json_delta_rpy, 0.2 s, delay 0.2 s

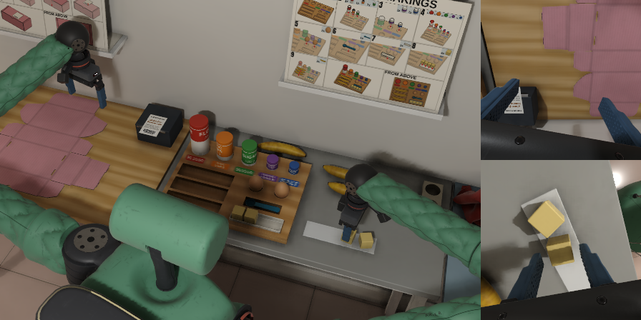R 590 -207 50, 0 0 -100, -100 -4 0, 51. L 480 617 243, 0 0 -100, 0 100 0, 110. Camera -393 -442 1359, 58 35 -73, 52 -85 1

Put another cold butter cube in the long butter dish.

{"right": {"position": {"x": -0.4, "y": 0.4, "z": -3.4}, "rotation": {"roll": -0.1, "pitch": 0.1, "yaw": 0.0}}, "left": {"position": {"x": 0.1, "y": 0.0, "z": 0.0}}}
